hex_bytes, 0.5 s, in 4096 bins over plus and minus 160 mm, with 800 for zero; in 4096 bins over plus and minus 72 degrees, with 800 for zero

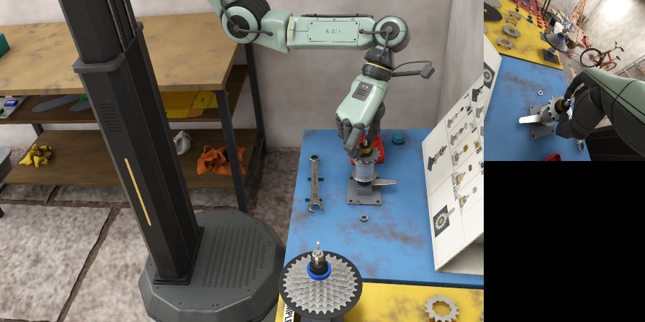R 175 731 905, -3 100 -3, -71 -4 -70, 19, tips 17 29 129, 25 82 130, 8 53 78, -13 51 69. Base. Camera 1679, -9 62 78, 99 14 0

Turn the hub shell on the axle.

80280071C7FE80B6CDD2481D82A7F98007F380A8007FB8578017F6849800800800
